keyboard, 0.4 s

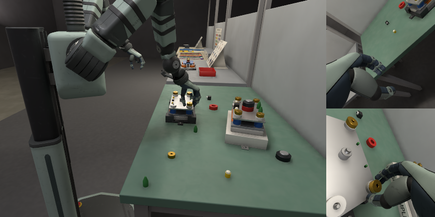R 117 309 845, -1 100 -1, 93 1 37, 33, tips 13 17 104, 20 62 106, 5 63 106, -8 35 53. L -163 232 1282, 1 100 0, -100 1 -3, 37, tips 12 -15 105, 20 -64 105, 5 -64 105, -8 -34 55. Base. Camera 1248, 0 37 93, 100 -1 0

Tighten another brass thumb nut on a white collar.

R> d1 r1 q43 ring 0 -1 2
